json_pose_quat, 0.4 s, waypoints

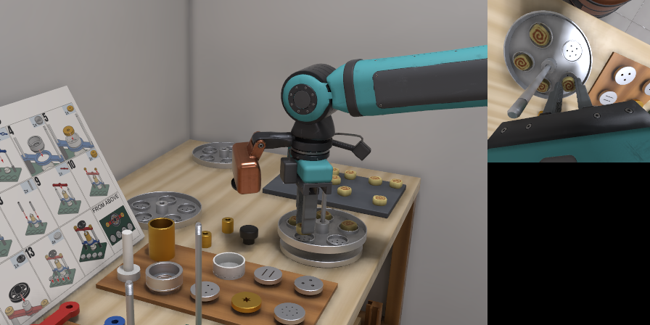R 552 -245 66, 0 0 -100, -22 98 0, 24. Camera 623 743 536, 3 -94 -35, -100 -4 2
{"arm": {"position": [0.552, -0.245, 0.066], "rotation": [0.002, -0.112, 0.994, 0.000], "gripper": 0.024}}

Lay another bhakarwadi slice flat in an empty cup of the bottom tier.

{"arm": {"position": [0.552, -0.245, 0.056]}}
